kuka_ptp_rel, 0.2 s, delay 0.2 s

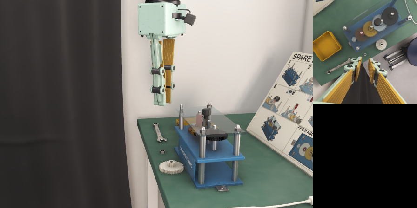R joints 37 45 91 0 44 92, 708 -519 168, 1 -1 -100, -77 63 -1, 24. Torso joints 202. Base. Camera -143 -348 370, 95 -17 -25, -18 -98 0

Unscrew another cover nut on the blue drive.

PTP_REL {A1 1.42, A2 1.08, A3 -3.06, A4 -0.46, A5 1.92, A6 14.91}
